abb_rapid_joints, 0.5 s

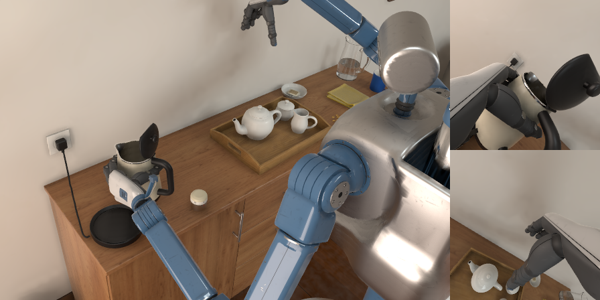R joints 82 41 -52 99 57 -98 44, 828 -224 1265, 0 -2 -100, 100 0 0, 136, tips 21 -16 175, 30 148 177, 6 149 178, -18 150 173, -40 147 146. L joints -10 27 16 117 58 -30 57, 717 404 992, 63 -75 -17, -77 -64 -1, 126, tips 21 12 176, 29 -133 178, 5 -136 178, -18 -138 173, -40 -138 151. Torso joints 416. Camera -334 979 2039, 57 -53 -64, -64 -77 7
T_ROB_R: MoveAbsJ [81.6,40.8,-51.6,98.7,57.2,-98.1,43.8], vmax, fine, tool0;
T_ROB_R: g_MoveTo 136.3;
T_ROB_R: Set_thumb [21.2,-15.5,175.3];
T_ROB_R: Set_index [29.9,148.5,177.0];
T_ROB_R: Set_middle [5.6,149.2,177.9];
T_ROB_R: Set_ring [-17.8,149.7,172.7];
T_ROB_R: Set_little [-39.9,147.0,145.9];
T_ROB_L: MoveAbsJ [-10.1,27.4,15.5,116.5,57.6,-30.0,57.5], vmax, fine, tool0;
T_ROB_L: g_MoveTo 125.8;
T_ROB_L: Set_thumb [20.6,12.4,175.8];
T_ROB_L: Set_index [28.8,-132.9,178.2];
T_ROB_L: Set_middle [5.1,-136.4,178.0];
T_ROB_L: Set_ring [-18.3,-138.4,173.0];
T_ROB_L: Set_little [-39.8,-137.5,150.8];
Set_torso [415.8];

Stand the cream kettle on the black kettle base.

T_ROB_R: MoveAbsJ [81.5,40.8,-51.6,98.6,57.2,-98.0,43.7], vmax, fine, tool0;
T_ROB_R: Set_index [29.9,148.4,177.0];
T_ROB_L: MoveAbsJ [-11.1,27.5,17.3,116.7,58.3,-30.3,57.7], vmax, fine, tool0;
T_ROB_L: g_MoveTo 110.4;
T_ROB_L: Set_thumb [19.8,-30.5,180.8];
T_ROB_L: Set_index [29.6,-111.3,178.9];
T_ROB_L: Set_middle [5.8,-120.1,177.1];
T_ROB_L: Set_ring [-17.6,-130.8,173.6];
T_ROB_L: Set_little [-38.3,-134.6,151.9];
